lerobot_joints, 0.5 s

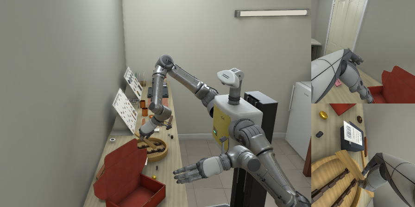R joints 124 51 -123 121 -115 59 -113, 549 -182 123, 12 -51 -85, 90 41 -12, 6, tips 16 35 134, 17 66 135, 7 48 68, -11 46 60. L joints -11 62 51 130 -113 63 -107, 479 434 308, 70 -51 -50, -69 -67 -28, 104, tips 9 10 133, 25 -112 135, 6 -113 135, -11 -113 131. Torso joints 676. Base. Camera 752 1268 948, -18 -91 -37, -98 20 -2
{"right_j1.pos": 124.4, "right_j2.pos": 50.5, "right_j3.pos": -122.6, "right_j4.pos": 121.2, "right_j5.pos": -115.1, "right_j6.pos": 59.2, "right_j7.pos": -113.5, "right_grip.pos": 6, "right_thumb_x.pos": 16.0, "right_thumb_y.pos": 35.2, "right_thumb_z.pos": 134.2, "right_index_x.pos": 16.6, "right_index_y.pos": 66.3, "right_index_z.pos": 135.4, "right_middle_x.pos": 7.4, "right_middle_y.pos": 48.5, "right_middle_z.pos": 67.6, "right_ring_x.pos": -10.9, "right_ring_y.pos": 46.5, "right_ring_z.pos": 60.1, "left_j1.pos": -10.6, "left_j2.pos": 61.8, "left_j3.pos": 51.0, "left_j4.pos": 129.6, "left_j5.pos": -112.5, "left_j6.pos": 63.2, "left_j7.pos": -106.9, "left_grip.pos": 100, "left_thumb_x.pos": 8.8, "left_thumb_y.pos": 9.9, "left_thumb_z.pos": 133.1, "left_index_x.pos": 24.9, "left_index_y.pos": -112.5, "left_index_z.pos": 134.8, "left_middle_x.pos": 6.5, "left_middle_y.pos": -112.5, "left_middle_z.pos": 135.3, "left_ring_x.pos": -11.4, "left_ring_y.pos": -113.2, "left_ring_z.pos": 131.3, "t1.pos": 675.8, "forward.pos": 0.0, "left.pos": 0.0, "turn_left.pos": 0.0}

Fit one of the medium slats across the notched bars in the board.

{"right_j1.pos": 119.0, "right_j2.pos": 46.7, "right_j3.pos": -125.3, "right_j4.pos": 114.5, "right_j5.pos": -112.8, "right_j6.pos": 64.1, "right_j7.pos": -104.8, "right_grip.pos": 0, "right_thumb_x.pos": 16.9, "right_thumb_y.pos": 48.6, "right_thumb_z.pos": 130.0, "right_index_x.pos": 18.6, "right_index_y.pos": 52.3, "right_index_z.pos": 130.5, "right_middle_x.pos": 7.4, "right_middle_y.pos": 48.5, "right_middle_z.pos": 68.0, "right_ring_x.pos": -10.9, "right_ring_y.pos": 45.9, "right_ring_z.pos": 60.3, "left_j1.pos": -10.6, "left_j2.pos": 61.9, "left_j3.pos": 51.1, "left_j4.pos": 129.6, "left_j5.pos": -112.4, "left_j6.pos": 63.3, "left_j7.pos": -106.8, "left_grip.pos": 100, "left_thumb_x.pos": 8.8, "left_thumb_y.pos": 9.9, "left_thumb_z.pos": 133.1, "left_index_x.pos": 24.9, "left_index_y.pos": -112.5, "left_index_z.pos": 134.8, "left_middle_x.pos": 6.5, "left_middle_y.pos": -112.5, "left_middle_z.pos": 135.3, "left_ring_x.pos": -11.4, "left_ring_y.pos": -113.2, "left_ring_z.pos": 131.3, "t1.pos": 675.2, "forward.pos": 0.0, "left.pos": 0.1, "turn_left.pos": 0.0}
